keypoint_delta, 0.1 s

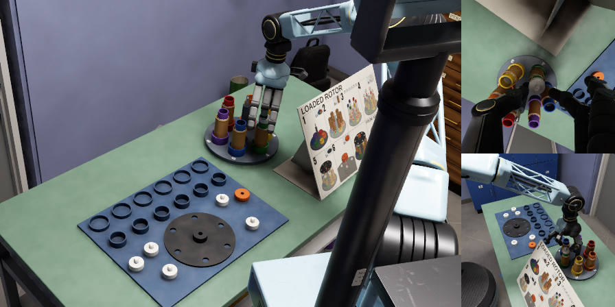R 212 960 1444, 0 100 0, -21 0 -98, 38, tips 0 -31 175, 30 97 176, 0 30 177, -30 95 176. Camera 2007, 6 62 78, 99 -10 0

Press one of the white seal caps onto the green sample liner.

R496474467503499523497499478t500487500i500521487m500512501r500520488
